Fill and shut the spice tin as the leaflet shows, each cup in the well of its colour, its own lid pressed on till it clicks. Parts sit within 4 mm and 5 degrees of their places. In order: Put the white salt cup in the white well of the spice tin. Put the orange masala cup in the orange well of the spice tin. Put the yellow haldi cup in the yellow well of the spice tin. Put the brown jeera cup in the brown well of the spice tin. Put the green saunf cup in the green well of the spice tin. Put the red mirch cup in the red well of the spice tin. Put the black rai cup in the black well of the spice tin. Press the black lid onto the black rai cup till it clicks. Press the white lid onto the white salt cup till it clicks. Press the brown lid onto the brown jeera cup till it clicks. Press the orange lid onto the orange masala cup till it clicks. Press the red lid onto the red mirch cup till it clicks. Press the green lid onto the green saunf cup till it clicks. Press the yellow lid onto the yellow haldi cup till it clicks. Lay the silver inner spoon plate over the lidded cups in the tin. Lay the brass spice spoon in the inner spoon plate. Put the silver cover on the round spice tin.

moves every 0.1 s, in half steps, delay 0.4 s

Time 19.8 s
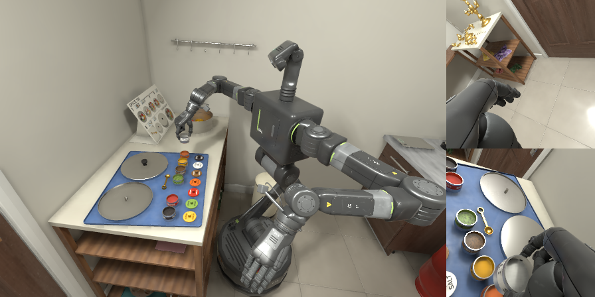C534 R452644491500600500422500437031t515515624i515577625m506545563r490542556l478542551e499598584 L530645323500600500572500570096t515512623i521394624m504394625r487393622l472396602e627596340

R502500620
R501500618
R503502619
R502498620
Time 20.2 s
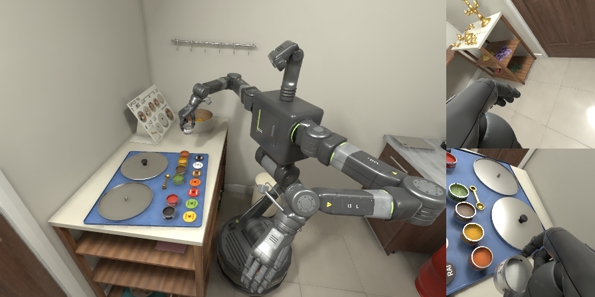C534 R453643518500600500422500437031t515515624i515577625m506545563r490542556l478542551e522595593 L530645323500600500572500570096t515512623i521394624m504394625r487393622l472396602e627596340

R503498619e552510499
R503498619e540516498
R503500619e533518498
R503496619
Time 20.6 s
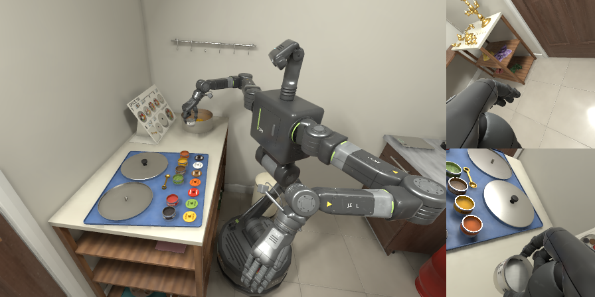C534 R454644542500600500422500437031t515515624i515577625m506545563r490542556l478542551e539596596 L530645323500600500572500570096t515512623i521394624m504394625r487393622l472396602e627595340

R503502619
R503500619
R501502618
R503508612
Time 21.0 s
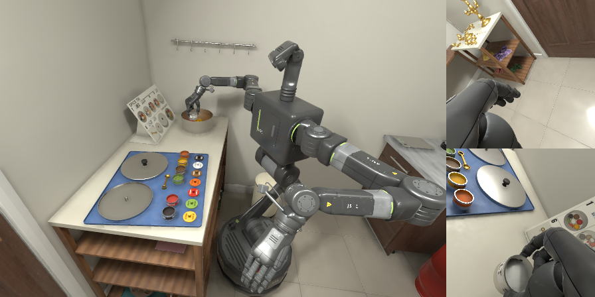C534 R455643566500600499422499437031t515515624i515577625m506545563r490542556l478542551e548598596 L530645323500600500572500570096t515512623i521394624m504394625r487393622l472396602e627596340

R502522599
R502532574
R499532540
R500522514
